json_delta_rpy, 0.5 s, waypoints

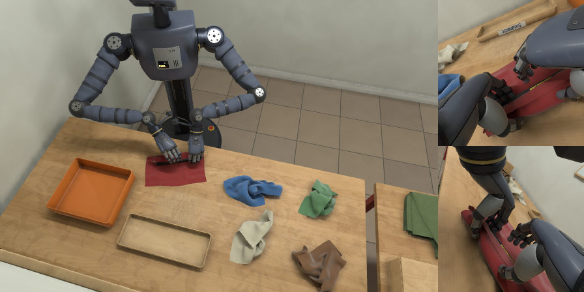R 486 -17 43, 25 17 -95, 79 54 30, 49, tips 15 15 124, 21 79 126, 4 79 125, -13 79 121, -28 80 109. L 486 56 20, 0 -22 -98, -100 0 0, 37, tips 15 -18 124, 21 -70 126, 4 -70 126, -12 -70 121, -28 -65 109. Base. Camera 1194 135 1219, -53 5 -85, 11 99 -1

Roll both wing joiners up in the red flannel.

{"right": {"position": {"x": 17.0, "y": -0.8, "z": -1.1}, "rotation": {"roll": -0.4, "pitch": 0.6, "yaw": 0.0}, "grip": 0.50, "thumb": {"thumb_x": 0.1, "thumb_y": -0.2, "thumb_z": 0.1}, "index": {"index_x": -0.1, "index_y": -0.2, "index_z": 0.1}, "middle": {"middle_x": 0.0, "middle_y": -0.2, "middle_z": 0.0}, "ring": {"ring_x": 0.0, "ring_y": -0.6, "ring_z": 0.0}, "little": {"little_x": 0.0, "little_y": 0.0, "little_z": -0.1}}, "left": {"position": {"x": 0.0, "y": -0.2, "z": 0.0}, "rotation": {"roll": 0.0, "pitch": 0.2, "yaw": 0.1}, "grip": 0.23, "thumb": {"thumb_x": 1.6, "thumb_y": -23.1, "thumb_z": -5.5}, "index": {"index_x": -0.7, "index_y": 12.8, "index_z": -3.2}, "middle": {"middle_x": 0.1, "middle_y": 6.8, "middle_z": -1.9}, "ring": {"ring_x": -0.2, "ring_y": 1.7, "ring_z": -0.2}, "little": {"little_x": 0.1, "little_y": -0.5, "little_z": 0.0}}}
